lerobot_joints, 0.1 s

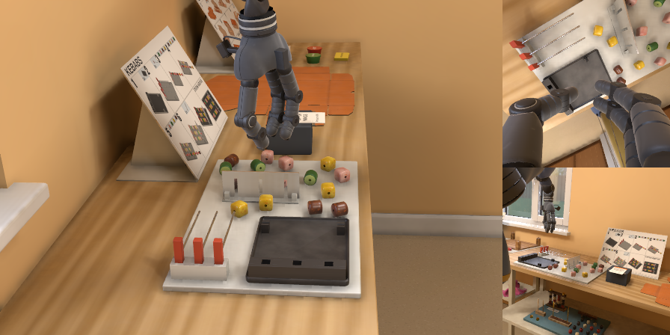R joints 129 -17 -120 87 -55 42 -62, 641 310 233, -3 -11 -99, -24 -97 11, 24, tips 0 -24 177, 15 22 178, -15 23 178. Torso joints 713. Base. Camera 186 1311 651, 41 -82 -40, -90 -43 -4
{"j1.pos": 128.5, "j2.pos": -17.5, "j3.pos": -120.4, "j4.pos": 87.1, "j5.pos": -55.2, "j6.pos": 41.6, "j7.pos": -61.8, "grip.pos": 16, "thumb_x.pos": 0.0, "thumb_y.pos": -23.8, "thumb_z.pos": 176.7, "index_x.pos": 15.2, "index_y.pos": 22.5, "index_z.pos": 178.3, "middle_x.pos": -15.2, "middle_y.pos": 22.5, "middle_z.pos": 178.3, "t1.pos": 712.5, "forward.pos": 0.0, "left.pos": 0.0, "turn_left.pos": 0.0}

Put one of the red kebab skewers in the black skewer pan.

{"j1.pos": 128.6, "j2.pos": -17.4, "j3.pos": -120.4, "j4.pos": 87.2, "j5.pos": -55.2, "j6.pos": 41.6, "j7.pos": -61.8, "grip.pos": 16, "thumb_x.pos": 0.0, "thumb_y.pos": -24.4, "thumb_z.pos": 177.3, "index_x.pos": 15.2, "index_y.pos": 22.8, "index_z.pos": 178.4, "middle_x.pos": -15.2, "middle_y.pos": 22.8, "middle_z.pos": 178.4, "t1.pos": 712.5, "forward.pos": 14.8, "left.pos": 51.5, "turn_left.pos": -0.1}
